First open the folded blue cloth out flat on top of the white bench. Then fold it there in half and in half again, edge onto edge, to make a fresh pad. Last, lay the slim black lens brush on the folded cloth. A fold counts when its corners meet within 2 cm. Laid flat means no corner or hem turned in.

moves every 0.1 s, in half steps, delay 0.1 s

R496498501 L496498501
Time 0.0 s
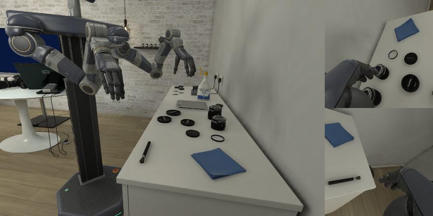C518 R452533393500600500558501418096t515488623i521606624m504606625r487607622l472604602e404537456 L523522473500600500442500582096t515512623i521394624m504394625r487393622l472396602e484525543

R498504502 L496504501
R498518500e500518500 L498518500e500520500
R496536499e500536500 L498534500e500536498
R498546500e498544500 L498544500e498546500
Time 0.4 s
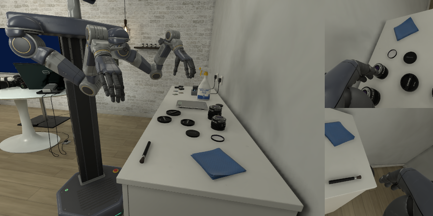C518 R452537393500600500558501418096t515488623i521606624m504606625r487607622l472604602e404539456 L523525473500600500442500582096t515512623i521394624m504394625r487393622l472396602e484527543

R498544502e496544499 L498544500e496544499
R496538501e498540500 L496538501e498540500
R496532501e502534500 L496532501e502536500
R498522500e508528500 L496520501e508526500
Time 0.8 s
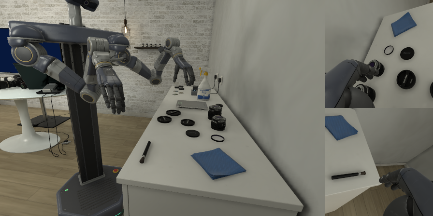C518 R452546393500600500558501418096t515488623i521606624m504606625r487607622l472604602e403549456 L523535473500600500442500582096t515512623i521394624m504394625r487393622l472396602e483537543

R498508500 L498506500
hold
L496498501
hold
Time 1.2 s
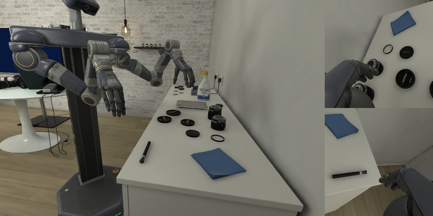C518 R452548393500600501558501418096t515488623i521606624m504606625r487607622l472604602e404552456 L523537473500600500442500582096t515512623i521394624m504394625r487393622l472396602e484540543

hold
hold
Li499500500m500513500r500505501
Li497500500m500539491r500528499l501515506
Li495500500m501557468r501560478l505546502
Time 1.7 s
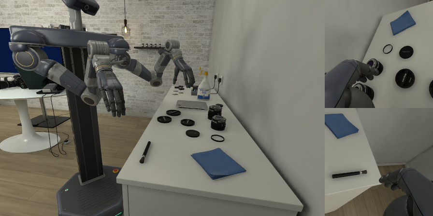C518 R452548393500600501558501418096t515488623i521606624m504606625r487607622l472604602e404552456 L523537473500600500442500582096t515512623i521394624m504401625r488396622l472396602e484540543

Li495500500m502547454r502559452l507563478
Lm502523460r504535447l506548454
Ll503520458
Lm501501492r500500488l500500479
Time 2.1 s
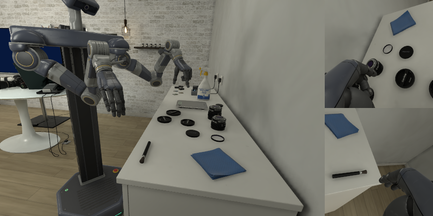C518 R452548393500600501558501418096t515488623i521606624m504606625r487607622l472604602e404552456 L523537474500600500442500582072t515512623i515395624m506456579r490460573l479463574e484540543

Lr500500497l500498494
Lm500500499l500499497
Ll501500498
Ri499500500m500496500
Ri497500500m500476497r500484501l500495502 Ll501500499
Ri496500500m501449480r500456492l502471507
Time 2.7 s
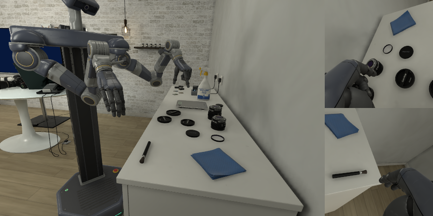C518 R452548393500600501558501418096t515488623i521606624m504606625r487607622l472604602e404552456 L523537473500600500442500582072t515512623i515395624m506456574r490460566l479461560e484540543

Ri495500500m502445456r502438465l506442491
Rm502465456r503452448l507441463
Rm501487473r503478457l505466455
Rl501492466
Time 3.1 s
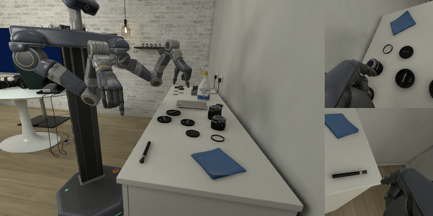C518 R452548393500600501558501418072t515488623i516605624m506546586r489543590l478547594e404552456 L523537473500600500442500582072t515512623i515395624m506456574r490460566l479461560e484540543

Rm500499495r500500495l500500489
Rr500500496l500501495
hold
hold
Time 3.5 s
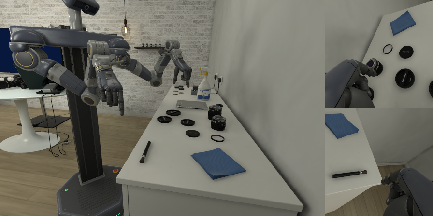C518 R452548393500600501558501418072t515488623i515605624m506544575r490540569l479538562e404552456 L523537473500600500442500582072t515512623i515395624m506456574r490460566l479461560e484540543

Rt500505502i500490502 L501504484t500495502i500511502
Rt500512502i500483502 L505512462498498500500t500488502i500517502
Rt500511501i500484501 L509520439498494502500t500489501i500516501
Rt500512500i500489500 L513526419497492504500t500488500i500511500
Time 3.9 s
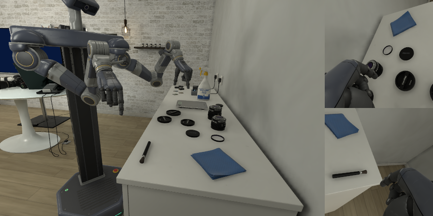C518 R452548393500600500558501418062t515493624i515596626m506544575r490540567l478539560e404552456 L524538469499600499442500581062t515507624i515405626m506456574r490460566l479461560e486541541

Rt500509500i500489500 L516530405495492503500t500491500i500511500e530500449
Rt500511500i500488500 L515532399496494501500t500489500i500510500e529500444
Rt500511500i500489500 L515532399496494501500t500489500i500504500e528502438
Rt500510500i500490500 L517534399496492501500t500490500i500503500e525502433
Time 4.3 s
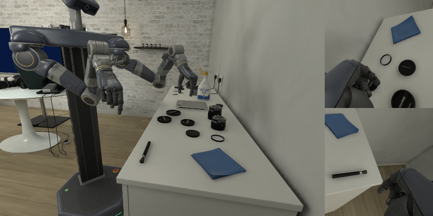C518 R452548393500600500558501418040t515506625i515580626m506544575r490540567l478539560e404552456 L528545449497600497437500578041t515494625i515420626m506456574r490460566l479461560e492541529

Rt500510500i500494500 L517534397496492501500t500498500i500506500e523500431
Rt500509500i500496500 L517532397495492503500t500489499i501517497m500500497r500499498l500500498e519498430
Rt500501499i500496499 L517532399495492503500t500501500i500502500m500501500r500499500l500501500e516496428
Rt500510498i501486497m500500498r500501498l501500498 L517532399494492501500t500498500i500495500m500500501e511494429
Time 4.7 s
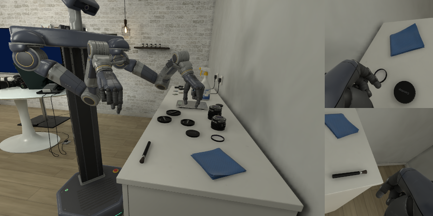C518 R452548393500600500558501418023t515519625i515571626m506544574r490540567l478539560e404552456 L532553426494600494433500574028t515485625i515428625m506456574r490460566l479461559e498541514

Rt500501500i500499500m501500500r500500499l501500500 L517534397494492501500r500500501l500500501
Rt501511498i501492498m500500499r500500498l500500499 L517532397496492501500
Rt500500501i499507501m500500501r500500501l500500501 L517532397496492501500
L517532399493490503500
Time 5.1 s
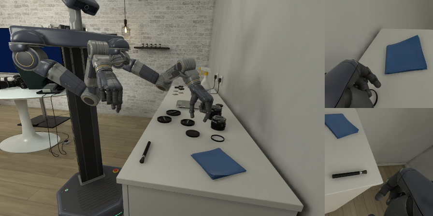C518 R452548393500600500558501418015t515524624i516565625m507543574r491540565l479539559e404552456 L536561403492599491429500570028t515483625i515423625m506456575r490459566l479461560e499539496

L516532401493492503500
L518530406496492501500e484472412
L514526423496492501500e483472426
L510524445496494499500
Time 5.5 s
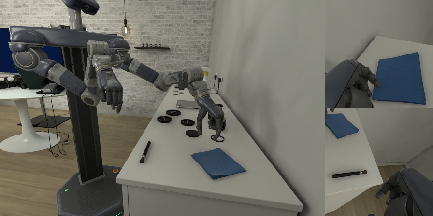C518 R452548393500600500558501418017t515524625i515569625m506543574r490540566l479539560e404552456 L540569381490599488425500566028t515483625i515423625m506456575r490460566l479461560e497534476

L507522465
L504522476
L503524482
L501526486498500500500
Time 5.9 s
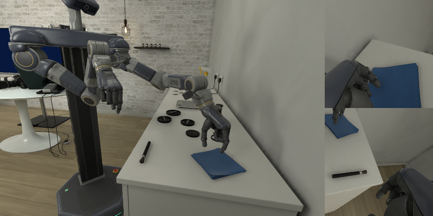C518 R452548393500600500558501418017t515524625i515570625m506543574r490540566l479539560e404552456 L542575371490599486423501564028t515483625i515423625m506456575r490460566l479461560e493532466

L500528490
L500526492
L499514496
hold
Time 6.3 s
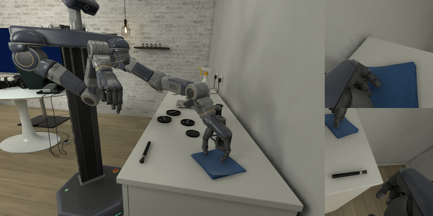C518 R452548393500600501558501418017t515524625i515570625m506543574r490540566l479539560e404552456 L543582368490598486423501564028t515483625i515423625m506456575r490460566l479461560e491532462

hold
hold
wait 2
R494498501 L495496503
L493494503
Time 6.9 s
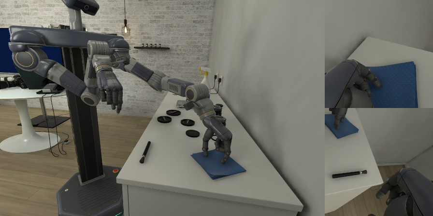C518 R452548393500600501558501418017t515524625i515570625m506543574r490540566l479539560e404552456 L543582368490598486423502564028t515483625i515423625m506456575r490460566l479461560e490532462

hold
hold
hold
L498502502
L498504502
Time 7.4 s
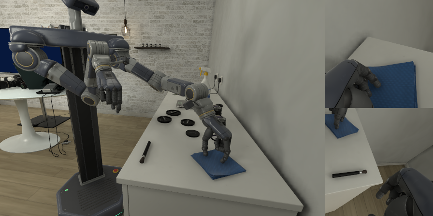C518 R452548393500600501558501418017t515524625i515570625m506543574r490540566l479539560e404552456 L543582368490598486423502564028t515483625i515423625m506456575r490460566l479461560e491532462

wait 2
L496502501
L496504501
hold
Lt500501499
hold
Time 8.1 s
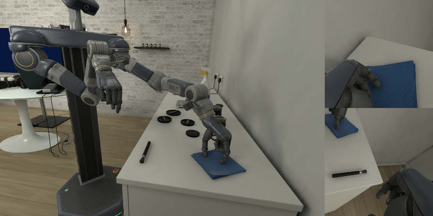C518 R452548393500600500558501418017t515524625i515570625m506543574r490540566l479539560e404552456 L543583368490598486423501564028t515483624i515423625m506456575r490460566l479461560e490533462

hold
L487502506
L477502512
L473502515t500501501
L472502517t499501501
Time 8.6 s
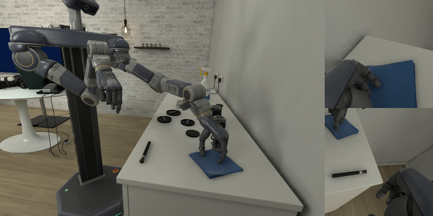C518 R452548393500600501558501418017t515524625i515570625m506543574r490540566l479539560e404552456 L540583369490598486423502564028t515483623i515423625m506456575r490460566l479461560e491535465

L473502515t499502501
L475502512
L484502509
L491502504
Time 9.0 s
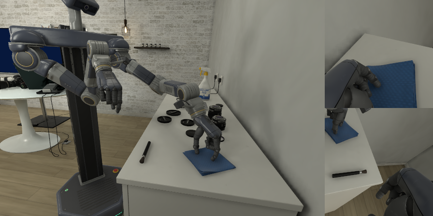C518 R452548393500600501558501418017t515524625i515570625m506543574r490540566l479539560e404552456 L535583372490598485423502564028t515482624i515423625m506456575r490460566l479461560e492539470

hold
Lt500502501
L493502503
L477502514e505508517
L461504525t500503500
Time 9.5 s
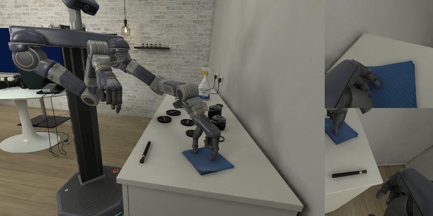C518 R452548393500600501558501418017t515524625i515570625m506543574r490540566l479539560e404552456 L534582372490598486423502564028t515483625i515423625m506456575r490460566l479461560e492539471

L447504535
L439504544
L440502548
L442502550t500502500e495530550
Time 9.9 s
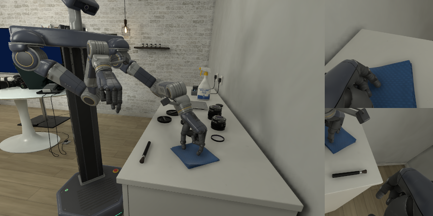C518 R452548393500600501558501418017t515524625i515570625m506543574r490540566l479539560e404552456 L523582380490598485423502564029t515484625i515423625m506456575r490460566l479461560e493545480

L445504553e492528551
L449502556e489530549
L456502549
L467502536
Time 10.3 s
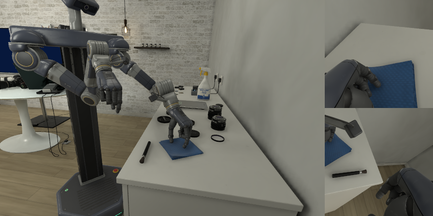C518 R452548393500600501558501418017t515524625i515570625m506543574r490540566l479539560e404552456 L512582392490598485423502564029t515484625i515423625m506456575r490460566l479461560e491552491

L480502521
hold
hold
hold
R504502499 L498482502
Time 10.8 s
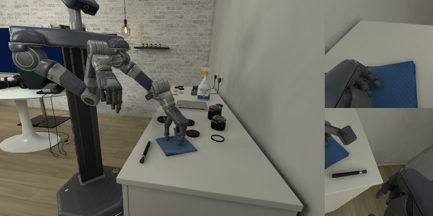C518 R452548393500600501558501418017t515524625i515570625m506543574r490540566l479539560e404552456 L509583395490598485423502564029t515484625i515423625m506456575r490460566l479461560e489555496

R513506496 L499460506t499501499
R530510489501504496500 L505444525493498505500t500499499
R548514485501508492500 L511440551488496510500t500498500e504496545
R558516482502510490500 L517446570483496515500
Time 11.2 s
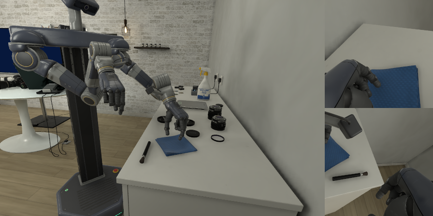C518 R456550392500600501557500418017t515524625i515570625m506543574r490540566l479539560e405552455 L510575397489598484423502563030t515484624i515423625m506456575r490460566l479461560e491554497

R563518479502510490500 L521452581481496517500
R565522478502512488500 L523456586480496519500
R566524476502512488500 L521458583480496519500
R570532474502510490500 L518462577481496515500
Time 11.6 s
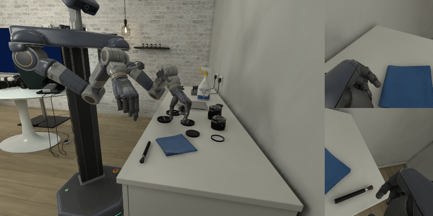C518 R471554387508600502550498413017t515524625i515570625m506543574r490540566l479539560e407549452 L514564414477592469420501560029t515483624i515423625m506456575r490460566l479461560e487557512

R574538473500510490500 L517464570483498513500e477510545
R576544474500510490500 L518468568483498513500e480506541
R574546475502510490500 L518468568483498513500
R570542476502510490500 L516470564483498513500
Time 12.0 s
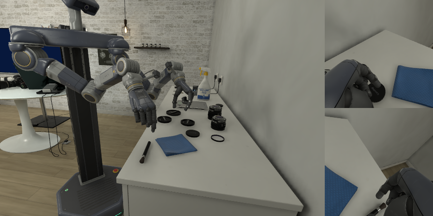C518 R488563381514599503543496410017t515524625i515570625m506543574r490540566l479539560e411545446 L519556430469584456419500558029t515483625i515423625m506456575r490460566l479461560e480560522

R563538477500508490500 L514472557486498512500
R548528483500506492500 L508480544488498508500
R531518487501504494500 L505486529493498505500
R513508494 L501492514497500504500
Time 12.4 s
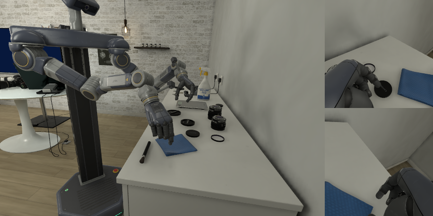C518 R503571377520598503537495407017t515524625i515570625m506543574r490540566l479539560e414539437 L522550442463576446418500557028t515483625i515423625m506456575r490460566l479461560e476562527

hold
hold
hold
hold
hold
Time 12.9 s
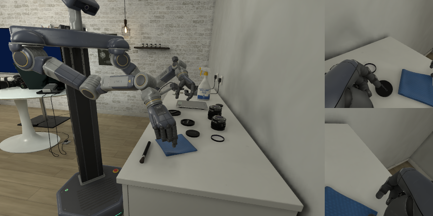C518 R505572376521598503536495407017t515524625i515570625m506543574r490540566l479539560e414537435 L523549444462574445418500557028t515483625i515423625m506456575r490460566l479461560e476562528

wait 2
R494518501497502506500
R492536500494502509500
R492536500497500507500 L498500500
R492528500499500506500
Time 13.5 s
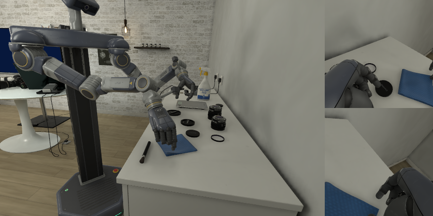C518 R504577376518598501536494407017t515524625i515570625m506543574r490540566l479539560e414538434 L523549444462574445418500557028t515483625i515423625m506456575r490460566l479461560e476562527

R494524501 L496498499
R496522501
R496512501
hold
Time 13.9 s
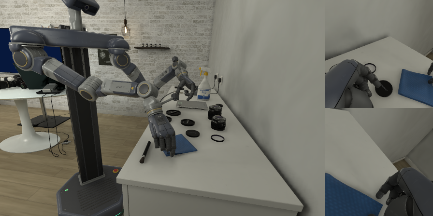C518 R504582376515599500536494407017t515524625i515570625m506543574r490540566l479539560e414539433 L523549444462574445418500557028t515483625i515423625m506456575r490460566l479461560e476562527

Rt500499500
hold
Rt500505500i500497500
R496502501t500505500i500496500
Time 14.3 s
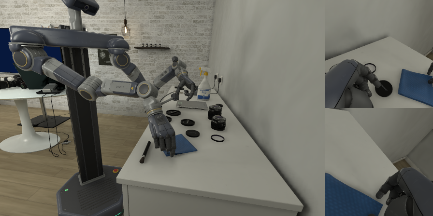C518 R503582376515599500536495407017t515524624i515570625m506543574r490540566l479539560e414539433 L523549444462574445418500557028t515483625i515423625m506456575r490460566l479461560e476562527

R496498501
Rt500504500i500496500
Rt500504500i500496500
Ri500496500
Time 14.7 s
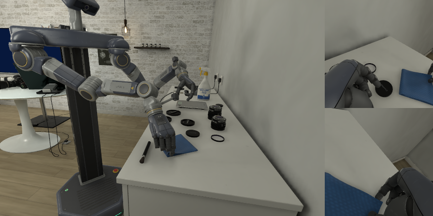C518 R503582376515599500536495407010t515530624i515565625m506543574r490540566l479539560e414539433 L523549444462574445418500557028t515483625i515423625m506456575r490460566l479461560e476562527

Rt499504500i500496500
Rt499504500i500496500
Rt499504500i500496500
Rt500504500i501495500
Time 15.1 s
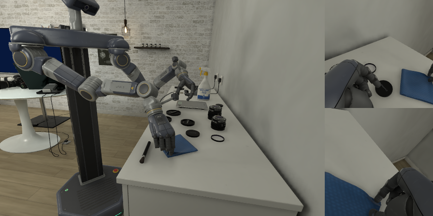C518 R503582376515599500536495407003t515534624i515561625m506543574r490540566l479539560e414539433 L523549444462574445418500557028t515483625i515423625m506456575r490460566l479461560e476562527

Rt500505500i501495500
Rt500505500i501495500
Rt500505500i500495500
Rt500505500i500495500
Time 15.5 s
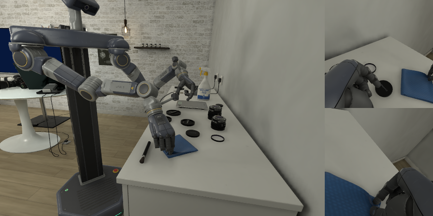C518 R503582376515599500536495407000t515538625i516555626m506543574r490540566l479539560e414539433 L523549444462574445418500557028t515483625i515423625m506456575r490460566l479461560e476562527

Rt500507500i501494499
Rt500508499i501493498
Rt500506499i501496499
Rt501512495i502487496m500500499r500500499l500500499
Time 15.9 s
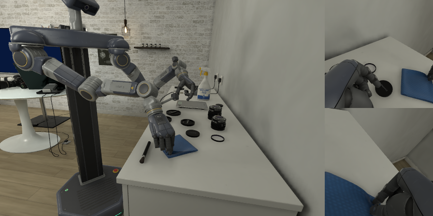C518 R503582376515599500536495407000t515540626i516555626m506543574r490540566l479539560e414539433 L523549444462574445418500557028t515483625i515423625m506456575r490460566l479461560e476562527

R498496500t502520492i504479492m500500497r500500497l500500497 Lt500496500i500504500
R500484502t503526489i505474489 Lt500488500i500511500
R500472502m500500497r500500497l501500497 Lt500488500i500511500
R502460502m500500497r500500497l501501498e509478504 Lt500489500i500511500
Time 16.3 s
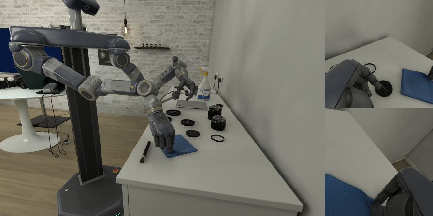C518 R504580376515599500536495407000t515539626i516552626m506544571r491540563l479539557e414538433 L523549444462574445418500557018t515476625i515429625m506456575r490460566l479461560e476562527

R502458502m500500497l501501498 Lt500496499i500504499m500500499
R501462504m500500497r499500497l500500498 Lt501486496i502514496m500500497r500500498l500500498
R500470502m500500497r499500497l500500498 Lt500499500i500501500m499500500r500501500l501500500
R498484500m500500497l500500498 Lt501490497i502511497m500500499r500500499l500500499
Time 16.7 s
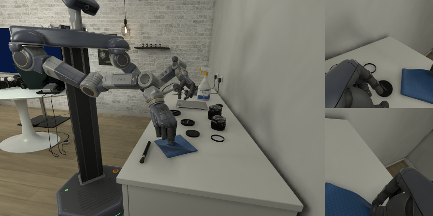C518 R505572376515599500536495407000t515539626i516552626m506544568r490540560l479540554e416534434 L523549444462574445418500557000t516464623i516442623m506456573r490460565l478461559e476562527

R498494500m500500497r500501497l500501498 Lt499505502i499495502m500500502r500500501l500500501
Rm500500497l500501498 Lt500496499i500504499m501500500r500499500l500500499
R496498501m500501498 Lt501488496i501510496m500500497r500500497l500500498
Rr500501499l500501499 Lt499504501i499497501m500500501r500500501l500500501
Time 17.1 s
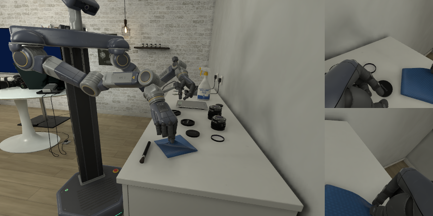C518 R505571376515599500536495407000t515539626i516552626m506544564r490541557l478541552e416533434 L523549444462574445418500557000t515463623i516443624m507456574r490460565l479461559e476562527

Rm500501499 Lt499508502
Rr500502499 Lm500500502r500500502
R498494502498498498500 L498498500t500504501
R499478504499490496500 L499494496498502502500
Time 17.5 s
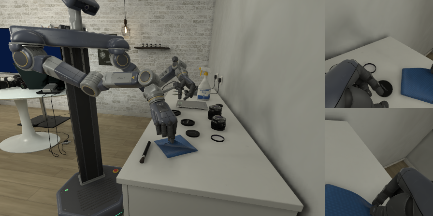C518 R505570376515599500536495407000t515539626i516552626m506545563r490542556l478542551e416533434 L523549444462574445418500557004t515467624i516440625m507456575r490460566l478461560e476562527

R500458510499482496500 L500488492493502503500
R501438514497474493500 L500486488491504506500
R505426517498468491500 L503484486490504508500
R505420515498466489500 L503482484491504506500
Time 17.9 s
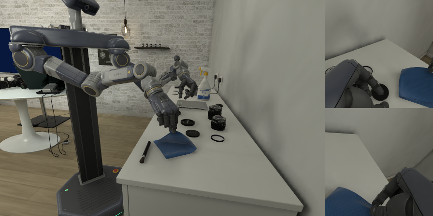C518 R506560379519598501550491414000t515539626i517552626m506545563r490543556l478542551e416534437 L523547441458570442419500559005t515468624i516439625m507456574r490460566l478461560e477561526

R505420517498466489500e508476510 L501482484491506506500
R505420517496466489500e511470508 L501482482490506508500
R503422519496466489500 L502482480490504508500
R498428520498468489500 L500482480491504506500
